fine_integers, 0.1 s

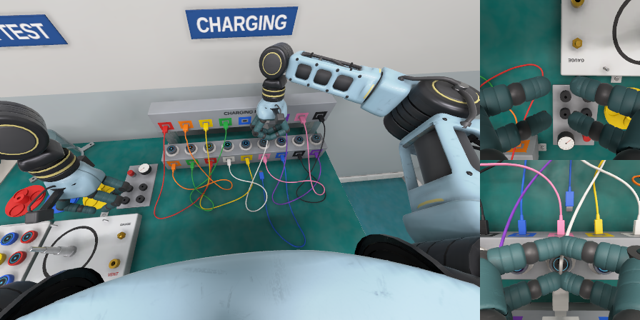R 452 -133 926, -27 -1 -96, -1 100 -1, 0, tips 19 -4 108, 19 5 109, -19 6 109, -19 -5 109. L 268 303 945, -20 0 -98, 0 100 0, 14, tips 19 15 109, 19 -15 109, -19 -15 109, -19 15 109. Base. Head -6 57. Camera 122 -6 1331, 53 -5 -84, -10 -100 0
45239,-13300,92621,80,-28718,95,0,1857,-402,10805,1857,500,10947,-1857,596,10872,-1857,-541,10875,26824,30267,94474,-2,-29391,42,1402,1857,1527,10923,1857,-1495,10865,-1857,-1507,10915,-1857,1517,10900,0,0,0,-987,10015

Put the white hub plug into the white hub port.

46283,-13330,92568,74,-28876,128,0,1857,837,9675,1857,-1547,8799,-1857,-1299,8921,-1857,1313,8924,26835,30259,94471,-2,-29387,34,1382,1857,1534,10920,1857,-1504,10856,-1857,-1499,10924,-1857,1507,10909,-3,-2,-1,-982,10013
